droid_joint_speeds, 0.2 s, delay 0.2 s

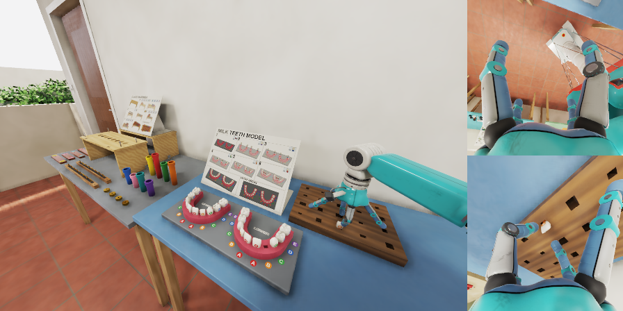R joints -1 33 13 90 31 -96 45, 324 -534 872, 0 -3 -100, 56 -83 2, 33, tips 0 -23 123, 95 0 110, 0 23 124, -94 0 110. L joints 101 39 -52 94 -71 113 -7, 392 90 1364, 0 0 -100, 0 -100 0, 126, tips 0 73 123, 73 0 123, 0 -73 123, -73 0 123. Torso joints 619. Base. Head -29 23. Camera 157 -44 1250, 81 -44 -39, -48 -88 0

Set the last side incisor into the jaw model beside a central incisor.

[0.01, -0.01, 0.01, -0.01, -0.01, -0.01, 0.04, 0.73, 0.000, 0.000, 0.000, 0.000, 0.000, 0.000, 0.000, 0.000, 0.000, 0.000, 0.000, 0.000, 0.00, 0.00, 0.00, 0.01, 0.00, 0.00, 0.00, 0.00, 0.000, 0.000, 0.000, 0.000, 0.000, 0.000, 0.000, 0.000, 0.000, 0.000, 0.000, 0.000, 0.000, 0.000, 0.000, 0.00, 0.00, 0.00]
